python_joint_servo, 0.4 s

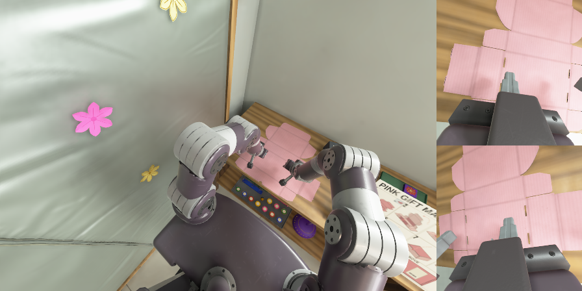R joints -20 54 27 86 -2 -21 22, 543 -6 833, 53 21 -82, 6 -98 -21, 0. L joints -3 21 87 48 3 -10 0, 526 168 833, 56 -2 -82, 0 -100 2, 0. Torso joints 762. Base. Head 39 56. Camera -4 45 1626, 43 35 -83, 63 -78 0
right.servo_j([-0.357, 0.937, 0.468, 1.498, -0.028, -0.371, 0.385])
right.gripper.move(0.000)
left.servo_j([-0.049, 0.370, 1.519, 0.830, 0.053, -0.179, -0.003])
left.gripper.move(0.000)
torso.move(0.762)
base.move(0.000, 0.000, 0.000)
head.move(0.680, 0.982)

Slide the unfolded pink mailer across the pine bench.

right.servo_j([-0.336, 1.061, 0.446, 1.440, -0.027, -0.533, 0.365])
left.servo_j([-0.090, 0.599, 1.412, 0.722, 0.007, -0.317, 0.080])
